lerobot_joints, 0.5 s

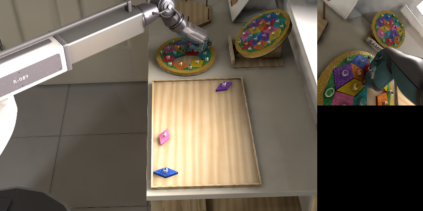R joints -50 89 249 -25 -60 44, 626 597 16, 0 0 -100, 98 21 0, 6, tips 18 28 105, 18 65 105, 7 34 79, -8 30 72, -18 31 63. Torso joints 511. Camera 874 -870 1154, -19 70 -68, 97 22 -4
{"j1.pos": -49.8, "j2.pos": 88.8, "j3.pos": 248.6, "j4.pos": -24.9, "j5.pos": -60.2, "j6.pos": 44.5, "grip.pos": 6, "thumb_x.pos": 17.6, "thumb_y.pos": 28.4, "thumb_z.pos": 104.5, "index_x.pos": 18.0, "index_y.pos": 64.9, "index_z.pos": 105.0, "middle_x.pos": 6.8, "middle_y.pos": 33.8, "middle_z.pos": 79.0, "ring_x.pos": -8.1, "ring_y.pos": 30.0, "ring_z.pos": 71.9, "little_x.pos": -17.6, "little_y.pos": 30.8, "little_z.pos": 63.0, "t1.pos": 511.4}

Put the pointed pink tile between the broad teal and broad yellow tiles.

{"j1.pos": -49.4, "j2.pos": 90.6, "j3.pos": 231.9, "j4.pos": -28.4, "j5.pos": -65.5, "j6.pos": 52.0, "grip.pos": 9, "thumb_x.pos": 17.6, "thumb_y.pos": 27.8, "thumb_z.pos": 104.6, "index_x.pos": 17.9, "index_y.pos": 66.9, "index_z.pos": 105.1, "middle_x.pos": 6.2, "middle_y.pos": 36.3, "middle_z.pos": 84.9, "ring_x.pos": -9.1, "ring_y.pos": 31.3, "ring_z.pos": 77.6, "little_x.pos": -17.7, "little_y.pos": 32.1, "little_z.pos": 68.5, "t1.pos": 511.4}
